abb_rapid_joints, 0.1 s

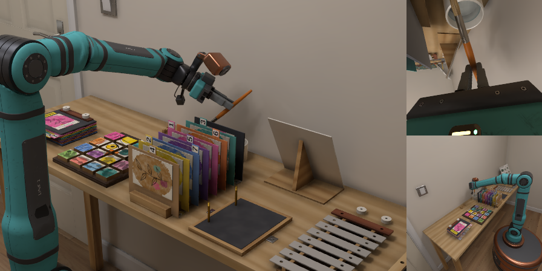R joints 4 -3 112 -65 59 95, 681 -218 184, 31 -80 -51, 93 36 0, 12. Camera -798 -1003 817, 79 47 -40, 51 -86 0
MoveAbsJ [4.0,-2.8,111.8,-65.2,59.1,95.0], vmax, fine, tool0;
g_MoveTo 11.9;

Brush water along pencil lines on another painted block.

MoveAbsJ [7.3,2.8,109.6,-73.1,64.9,104.7], vmax, fine, tool0;
g_MoveTo 0.0;
